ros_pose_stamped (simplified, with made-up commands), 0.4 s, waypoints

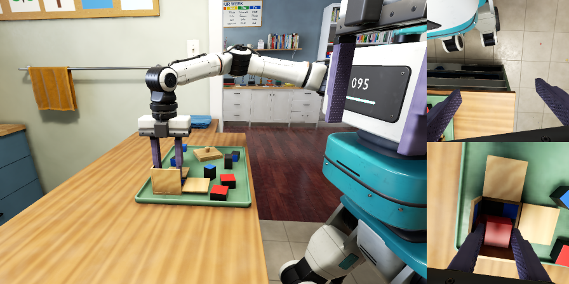R 566 -133 57, 0 1 -100, -99 17 0, 46. L 262 172 269, 0 0 -100, 0 100 0, 128. Base. Camera 493 442 350, -9 -94 -33, -100 10 -1
right_pose: {position: {x: 0.5657, y: -0.1328, z: 0.0566}, orientation: {x: -0.644, y: 0.765, z: 0.002, w: 0.004}}
right_gripper: {position: 0.0463}
left_pose: {position: {x: 0.2623, y: 0.1719, z: 0.2688}, orientation: {x: 0.000, y: 1.000, z: 0.000, w: 0.000}}
left_gripper: {position: 0.1280}
base: {forward: 0.0000, left: 0.0000, turn_left: 0.000}

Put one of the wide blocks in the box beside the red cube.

right_pose: {position: {x: 0.5420, y: -0.1514, z: 0.0817}, orientation: {x: -0.644, y: 0.765, z: 0.002, w: 0.004}}
left_pose: {position: {x: 0.2622, y: 0.1721, z: 0.2687}, orientation: {x: 0.000, y: 1.000, z: 0.000, w: 0.000}}
base: {forward: -0.0001, left: 0.0000, turn_left: 0.000}
